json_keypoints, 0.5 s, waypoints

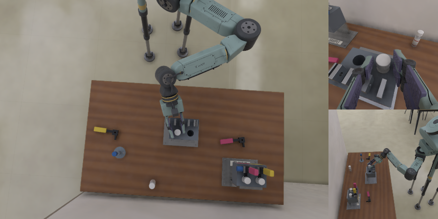R 809 -59 186, 82 9 -56, 12 -99 1, 38. Base. Camera 825 -119 1146, -12 2 -99, 13 99 0
{"arm": {"points": [709.9, -70.4, 253.2, 805.3, -30.4, 185.9, 812.2, -87.9, 186.3]}, "base": [0.0, 0.0, 0.000]}

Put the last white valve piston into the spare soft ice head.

{"arm": {"points": [704.4, -73.3, 276.9, 799.8, -33.3, 209.5, 806.6, -90.9, 209.9]}}
